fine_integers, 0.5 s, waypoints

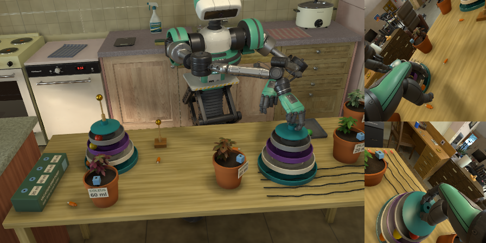R 650 117 214, 0 5 -100, 98 19 1, 22, tips 9 25 124, 23 56 124, 5 68 124, -10 43 56, -22 42 51. L 426 111 179, -1 -1 -100, -70 71 0, 46, tips 15 -16 124, 24 -76 125, 7 -77 126, -10 -40 66, -21 -39 60. Base. Camera 1609 -597 918, -83 21 -51, 27 96 -5
64974,11666,21361,-19758,-24046,-615,2234,921,2463,12379,2290,5586,12438,457,6809,12404,-991,4310,5577,-2179,4183,5103,42585,11126,17869,11928,-28974,49,4558,1472,-1631,12448,2355,-7646,12532,660,-7732,12570,-998,-4018,6595,-2097,-3881,5976,0,0,0

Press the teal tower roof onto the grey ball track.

64370,10516,24362,-19769,-24012,-610,5746,1384,1046,12379,2335,8521,12459,555,8756,12527,-987,4075,6174,-2118,3903,5528,42572,11070,17906,11838,-29029,36,4584,1455,-1638,12449,2357,-7576,12528,657,-7736,12567,-1004,-4008,6581,-2142,-3890,5903,-13,-22,2
